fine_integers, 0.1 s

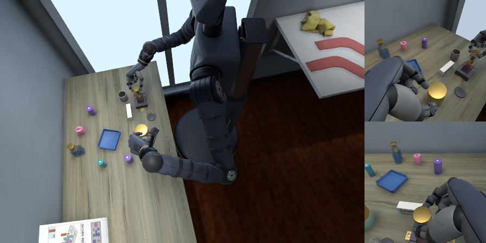R 425 22 135, -11 67 -73, 99 16 0, 16, tips 15 26 124, 15 69 125, 6 45 63, -10 42 56, -22 42 51. L 325 330 235, -14 -61 -78, -97 22 0, 15, tips 15 -26 124, 15 -68 126, 6 -44 74, -10 -40 66, -21 -39 59. Base. Camera 120 673 1107, 5 -43 -90, -100 -4 -3
42509,2214,13527,-16216,-19015,-6350,1568,1524,2601,12449,1475,6857,12531,631,4479,6267,-1049,4223,5597,-2201,4159,5124,32499,32981,23454,15886,-19979,5637,1493,1502,-2581,12425,1529,-6772,12575,643,-4377,7377,-960,-3988,6569,-2116,-3914,5935,0,0,0

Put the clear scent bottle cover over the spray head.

42473,2137,11817,-16226,-19001,-6357,51,1620,3775,12161,1627,5746,12291,632,4430,6305,-1024,4213,5608,-2130,4072,5184,32522,32965,23461,15887,-19979,5635,1549,1514,-2568,12428,1520,-6744,12572,627,-4390,7367,-962,-3992,6572,-2139,-3959,5929,-1,0,-1
